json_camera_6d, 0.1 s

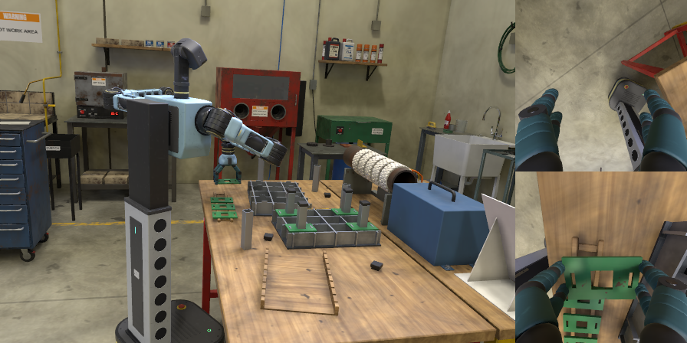R -147 43 1934, -5 96 26, 96 -2 28, 95, tips 19 -54 131, 19 57 132, -19 57 132, -19 -55 132. L -512 -214 2237, -6 97 25, 92 15 -37, 112, tips 19 66 131, 19 -66 131, -19 -66 131, -19 66 131. Base. Camera 619, 6 -97 -25
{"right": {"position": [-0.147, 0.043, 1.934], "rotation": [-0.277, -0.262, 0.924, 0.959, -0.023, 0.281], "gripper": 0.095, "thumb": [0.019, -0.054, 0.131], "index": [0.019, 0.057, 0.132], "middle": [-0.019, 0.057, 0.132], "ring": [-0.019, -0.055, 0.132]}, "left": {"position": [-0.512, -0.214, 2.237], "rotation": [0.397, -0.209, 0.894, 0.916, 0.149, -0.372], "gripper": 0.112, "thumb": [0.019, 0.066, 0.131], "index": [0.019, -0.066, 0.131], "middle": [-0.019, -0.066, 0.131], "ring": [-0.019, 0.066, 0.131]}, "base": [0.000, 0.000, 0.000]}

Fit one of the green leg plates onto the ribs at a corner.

{"right": {"position": [-0.099, 0.015, 1.937], "rotation": [-0.470, -0.251, 0.846, 0.881, -0.076, 0.467], "gripper": 0.080, "thumb": [0.019, -0.019, 0.130], "index": [0.019, 0.005, 0.127], "middle": [-0.019, 0.004, 0.126], "ring": [-0.019, -0.003, 0.125]}, "left": {"position": [-0.511, -0.214, 2.237], "rotation": [0.397, -0.209, 0.894, 0.916, 0.150, -0.372], "gripper": 0.112, "thumb": [0.019, 0.066, 0.131], "index": [0.019, -0.066, 0.131], "middle": [-0.019, -0.066, 0.131], "ring": [-0.019, 0.066, 0.131]}, "base": [0.000, 0.000, 0.000]}
